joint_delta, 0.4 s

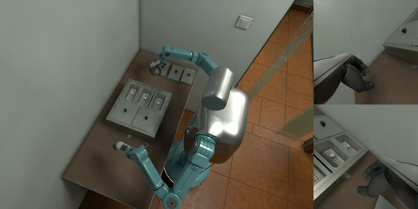R joints 53 55 -38 95 70 -83 23, 504 -327 194, -30 16 -94, 95 13 -29, 30, tips 15 24 124, 21 69 125, 4 70 126. L joints 17 58 -9 123 44 -65 27, 491 332 208, 20 -3 -98, -97 14 -20, 28, tips 15 -25 125, 22 -69 125, 4 -69 126. Torso joints 333. Base. Camera 227 656 1426, 12 -50 -86, -93 -35 7

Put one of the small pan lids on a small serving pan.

R423575538423506626366499t500500500i500500500 L500500500500500499500501t500500500i500499500
